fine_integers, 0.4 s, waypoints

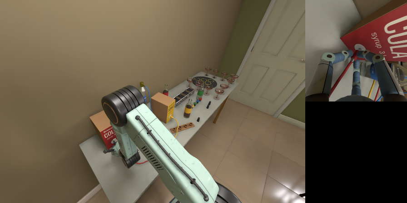R 540 79 58, 84 5 -54, 32 -85 42, 16, tips 0 -18 145, 10 5 146, -16 11 146. Base. Head -38 38. Camera 38 157 772, 62 -49 -62, -62 -79 0
53957,7864,5780,24767,7327,13679,1596,0,-1769,14517,971,517,14556,-1611,1055,14601,0,0,0,-6646,6648

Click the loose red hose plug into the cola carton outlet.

53574,7775,5263,23773,7449,15168,1814,0,-1869,14516,1233,663,14551,-1625,1001,14604,0,3,1,-6644,6644
